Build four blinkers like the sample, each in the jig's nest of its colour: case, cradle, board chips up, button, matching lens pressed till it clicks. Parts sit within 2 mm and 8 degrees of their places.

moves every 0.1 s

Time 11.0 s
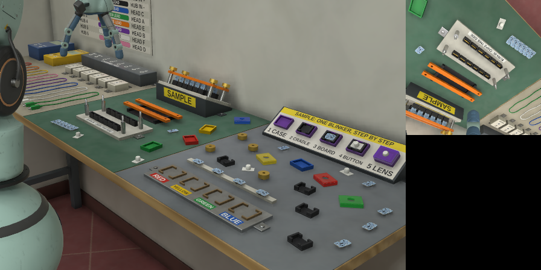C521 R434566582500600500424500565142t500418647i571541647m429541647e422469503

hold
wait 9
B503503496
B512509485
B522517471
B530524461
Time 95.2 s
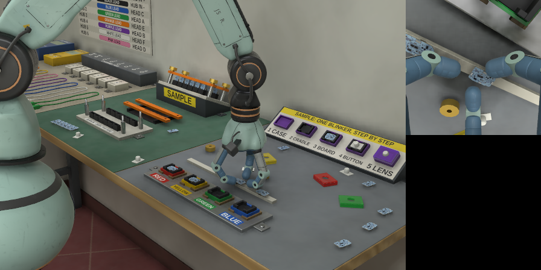C521 R522626512500600500436500577029t500477632i520511632m481511632e475490507

hold
R500501500t500505500i496498500m504498500
Rt500504500i496498500m504498500
Ri496498500m504498500
Rt500503500
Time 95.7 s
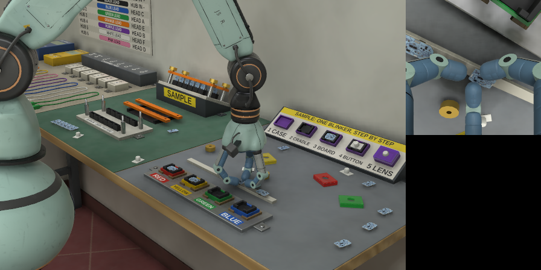C521 R522626512500600500436500577016t500484632i514508633m486508633e475490508

Rt500500499i498499499m502499499
Rt500499500
Rt500499500
R500496500
R500488500
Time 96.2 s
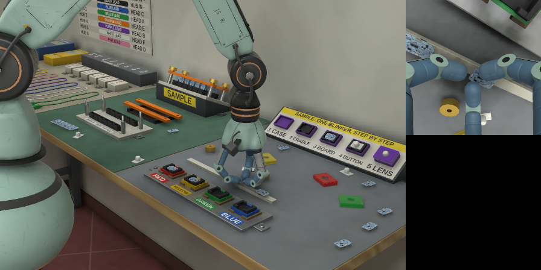C521 R522625512500600500436500577015t500484632i514507632m487507632e475490508

R492480489498500499500
R481474473496500497500
R473482463494500495500
R470498460494500495500
R478507472495500497500
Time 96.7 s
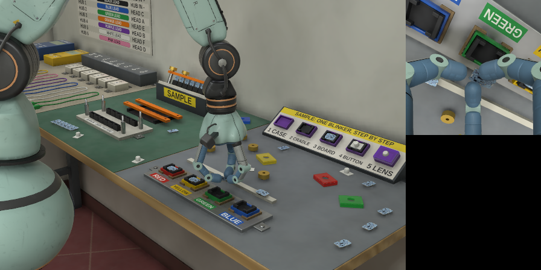C521 R511618496507599493436510577015t500484632i514507632m487507632e465479503

R491505488
hold
R500500500
hold
hold
R500502500
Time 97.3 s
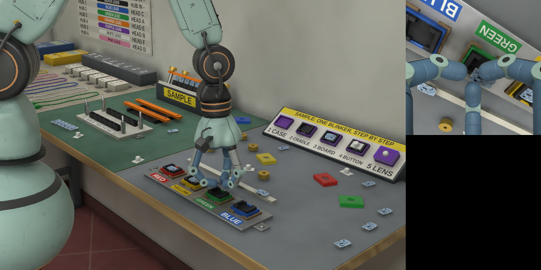C521 R510618494507599491436512576015t500484632i514507632m487507632e464479502

R501504499499501499500
R501505499
R501506499499500499500
R500506500
R500505500
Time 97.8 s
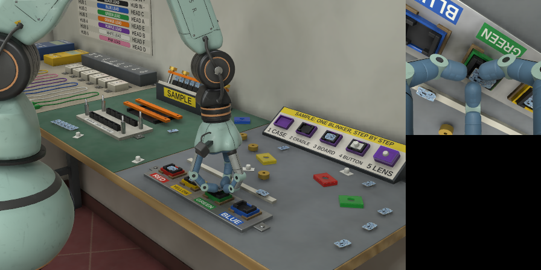C521 R510621494509599489437514576015t500484632i514507632m487507632e466481503

R500504500
R500504500
hold
R500502501
hold
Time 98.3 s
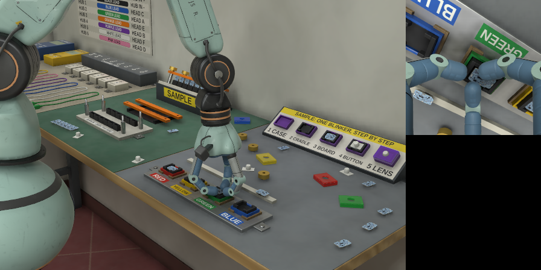C521 R510623494509599489437514576015t500484632i514507632m487507632e468482503

R499502500
R500500500
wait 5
Ri499501500m501500500
Rt500499500i501501500m499501500
Rt500497501i502502501m497502501
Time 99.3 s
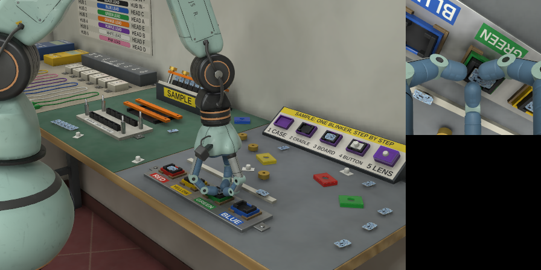C521 R510623494509599489437514576015t500484632i514507632m487507632e468482503

Ri503503501m497503501
Ri503503501m497503501
Rt500499500m497503501
Ri503502501
Ri501500500
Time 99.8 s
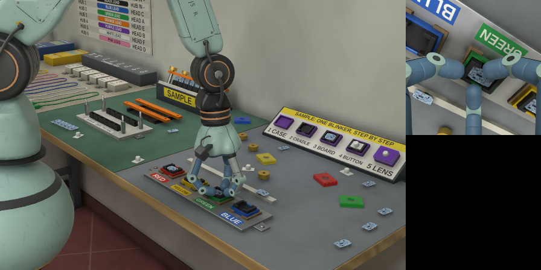C521 R510623494509599489437514576024t500481633i517510633m483510633e468482503

Rm500499500
Ri499499500
hold
R500496500
R500489500
R511484503501500501500t500497500i503502500m498502500
R532483509504498504500
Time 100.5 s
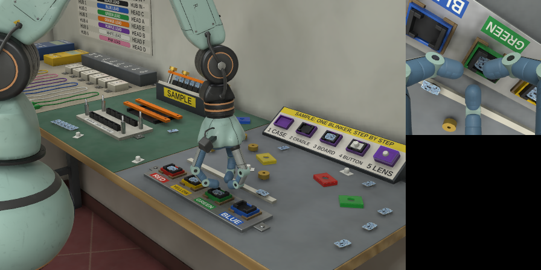C521 R514618495508599491437512576025t500479633i518510633m482510633e465480503

R547491513507497506500
R552502515507497506500
R540507512506498504500m499500500
R519505506
R504501501501500500500
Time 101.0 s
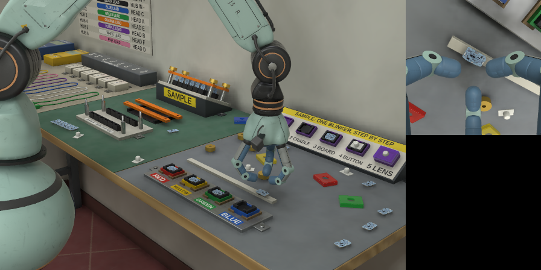C521 R532618501500600500433500574029t500478633i520511633m481511633e476489501

hold
hold
R503508494500502500500
R505516490500503500500
R503517492
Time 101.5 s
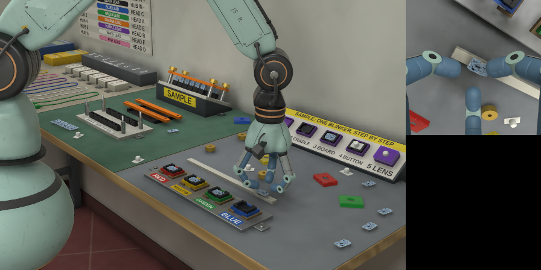C521 R533622498500600500435500576029t500478633i520511633m481511633e478491500

R501514497
R500509501
R499505502t500505500i495497500m505498500
R499502500
R500501499500501500500t500505500m505497500
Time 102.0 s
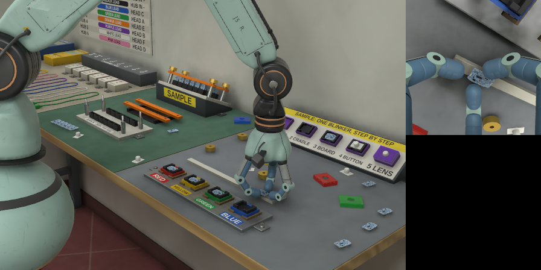C521 R533626498500600500435500576021t500482633i516509633m484510633e480494500

Rt500504500i496497500m504497500
Rt500504500m503498500
Rt500500499i497499498m502499498
Rm502499498
R500500500
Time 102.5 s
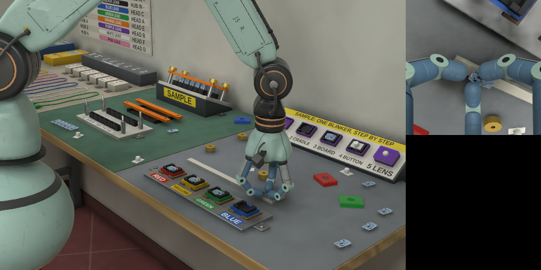C521 R533626498500600500436500577015t500484632i513507632m486507632e481494500

Rt500501500i497499499m503499499
R500494500
R500487499
R492480487498500498500
R481474470495500496500
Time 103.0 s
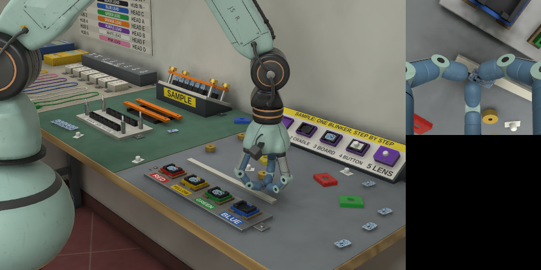C521 R531619494502600498436503577014t500485632i513507633m487507632e477490499

R474483460494501495500
R473500458494501495500
R481508470
R493504488498500499500
hold
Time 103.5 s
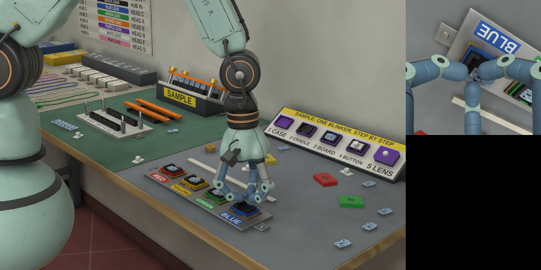C521 R522618479508599491437512577014t500485632i513507633m487507632e470483494

hold
hold
hold
R500502500
R501504499499500500500
R501505499499500499500
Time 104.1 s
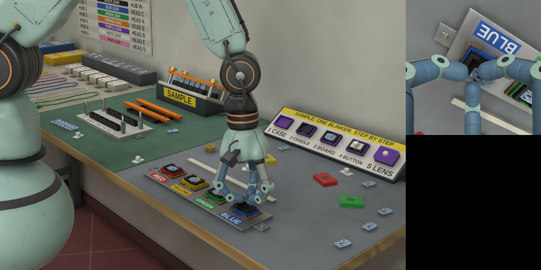C521 R522619479508599490437512577014t500485632i513507633m487507632e471484495

R501505499499499499500
R501505499
R501505500
R500505500
R499504500
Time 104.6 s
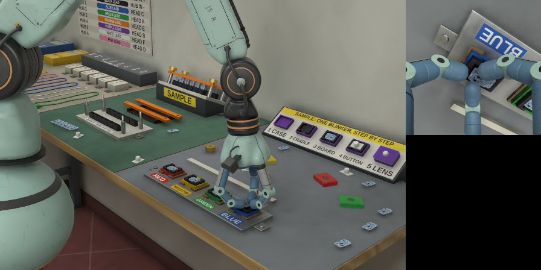C521 R523622479509599490437514576014t500485632i513507633m487507632e473485495

hold
R500501501
R500502501
hold
R500500500
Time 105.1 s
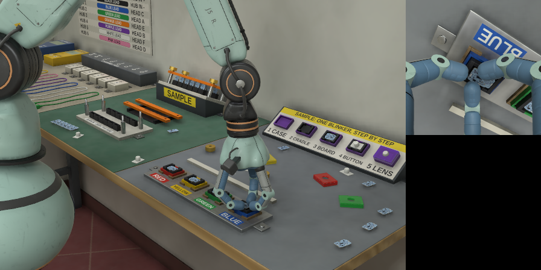C521 R522623479509599490437514576014t500485632i513506632m487506632e473486495

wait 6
Rt500499500i498500499m502500499
Rt500498501i501502500m499502500
Rt500496500i503503500m497503500
Rt500496500
Ri503503500m497503500
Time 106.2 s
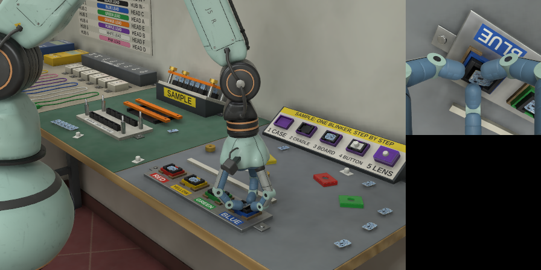C521 R523623479509599490437514576020t500481632i516509632m484509632e473486495

hold
Ri501501500m499501500
hold
hold
R500493500
R500486501500501500500
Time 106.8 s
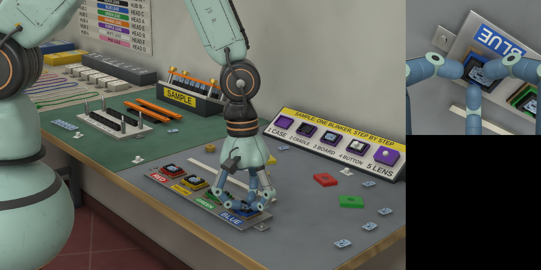C521 R523622479509599490437514576023t500480632i517510632m483510632e473485495

R500483508501506500500t500501499i499499499m501499499
R501485517502512499500t500500501i501500500m499500500
R503490528503520499500t500501500i499499500m501499500
R504497536503526500500i499499500m501499500
R504500541504530500500
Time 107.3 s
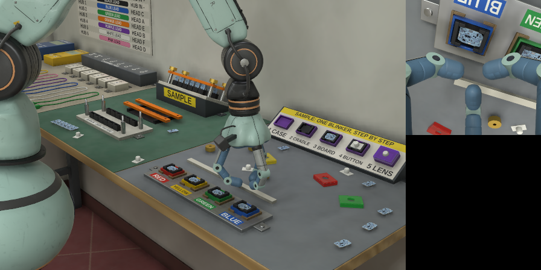C521 R523615490507599491460511591022t500481632i516509632m484509632e469482500

R504500545505533500500t500501500
R505500546505533500500t500500501i500501501m499500501
R504500546505533500500t500501500i499500500m501500500
R504500546504533500500
R504501545504533501500i500499500m501500500
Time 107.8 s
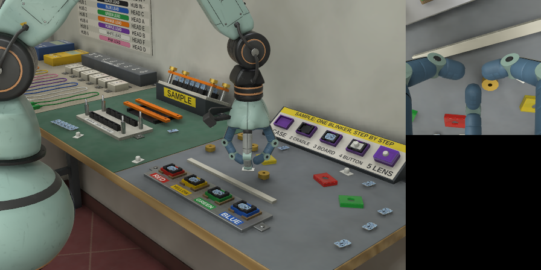C521 R526615515503600495521504598020t500482632i515509632m484509632e469485509

R505502543504532501500
R504504539503529501500
R503507531502523501500
R502509522502516501500i500501500
R501506511502509500500
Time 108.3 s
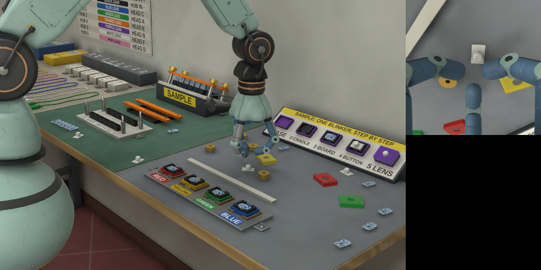C521 R527618534500600499563501578020t500482632i516509632m485509632e472490517

R500502503
hold
hold
R500508499
R500515498
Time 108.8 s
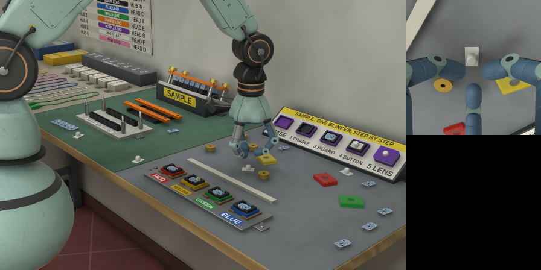C521 R527620535500600500565500576020t500482632i516509632m485509632e473491518

R500517499
R500514500
R500509501
R500505501t500504500i496497500m504498500
R500502500
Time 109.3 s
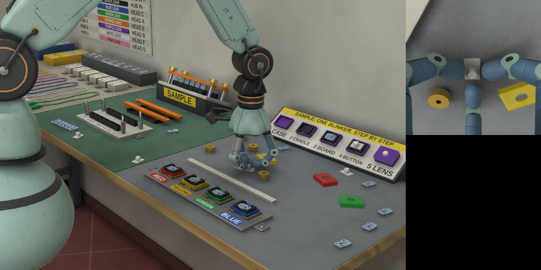C521 R527626535500600500565500576018t500483632i515509632m485509632e476495519

Rt500504500m504498500
R500500499t500504500i496498500m504497500
Rt500504500i496498500m504497500
Rt500504500i496498500m504497500
Rt500499500i499500499m501500499
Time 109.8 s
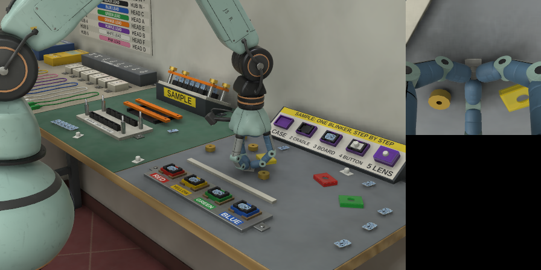C521 R527626535500600500565500576007t500489633i510506633m490505633e476495518

Rt500501498i497498497m503499497
hold
Rt500503499i497498498m503498498
Rt500503499
hold
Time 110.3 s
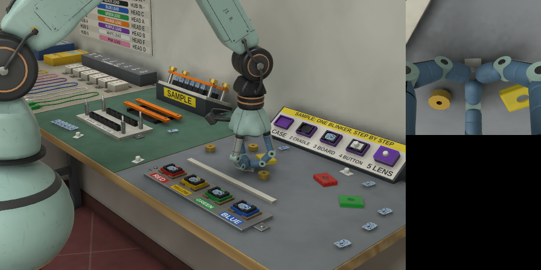C521 R527626535500600500565500576007t500488632i510506632m491505632e476495518

hold
R499493500
R498485500
R491477498500504501500
R481474495501509502500
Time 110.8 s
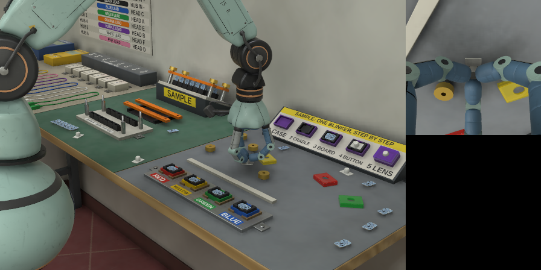C521 R526621534500600500567500574006t500488632i510506632m491505632e473491517

R466481492502516502500
R454491490502521503500
R449496489502524503500
R448498489502524504500
R448500488502524504500
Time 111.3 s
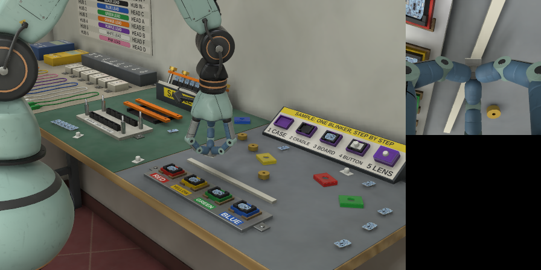C521 R502615529496600505590501544006t500488632i510506632m491505632e460479513

R450501488501523504500
R461503491501518504500
R474504494501512503500
R488503497500506502500
hold
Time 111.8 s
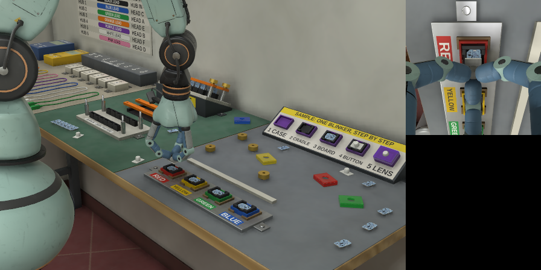C521 R484616525493599508598505517006t500488632i510506632m491505632e454474511

hold
hold
R500501500
R500503501
R500505502
